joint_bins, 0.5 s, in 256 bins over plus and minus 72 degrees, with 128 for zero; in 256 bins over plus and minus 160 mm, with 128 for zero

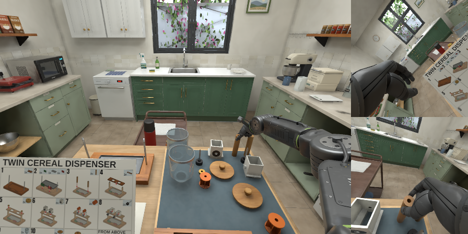R joints 92 69 -112 51 96 -32 49, 589 -645 129, 35 24 -91, 57 -82 0, 11, tips 13 21 104, 13 53 105, 5 37 56, -8 33 50, -18 33 46. L joints 114 73 -91 96 102 -52 -9, 572 329 383, 36 -11 -93, -79 50 -36, 16, tips 13 -25 105, 20 -53 105, 5 -54 106, -8 -34 55, -18 -33 50. Torso joints 779. Base. Head -28 27. Camera 135 -43 598, 79 -41 -46, -47 -88 0

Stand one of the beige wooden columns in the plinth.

138 131 130 133 120 118 131 0 128 128 128 128 128 128 128 128 125 128 129 126 128 129 126 128 128 128 128 128 128 128 53 128 128 128 128 128 128 128 128 128 128 128 128 128 128 128 128 128 128 128 128 128
